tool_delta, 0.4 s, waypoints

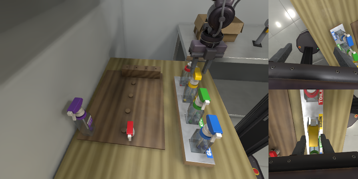R 260 340 450, 0 100 0, 100 0 -8, 38. L 362 177 52, 0 100 0, -74 0 67, 110. Base. Camera 562, -1 70 71, 100 2 0

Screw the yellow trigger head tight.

R500501490499500413500 L499499500500500500500 B500500500
